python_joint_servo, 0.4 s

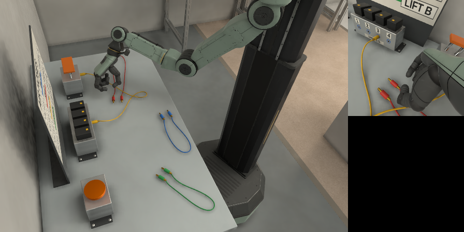R joints 65 33 72 34 -93 -35, 452 -481 46, 1 34 -94, 95 -30 -10, 13, tips 22 34 128, 23 79 131, 8 53 89, -14 48 79. Torso joints 670. Base. Camera 995 446 1013, -50 -46 -74, -72 69 5
arm.servo_j([1.142, 0.579, 1.254, 0.601, -1.628, -0.604])
arm.gripper.move(0.013)
arm.move_thumb(0.022, 0.034, 0.128)
arm.move_index(0.023, 0.079, 0.131)
arm.move_middle(0.008, 0.053, 0.089)
arm.move_ring(-0.014, 0.048, 0.079)
torso.move(0.670)
base.move(0.000, 0.000, 0.000)

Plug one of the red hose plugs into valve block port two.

arm.servo_j([1.124, 0.544, 1.258, 0.590, -1.598, -0.606])
arm.move_thumb(0.023, 0.034, 0.128)
arm.move_ring(-0.014, 0.048, 0.080)
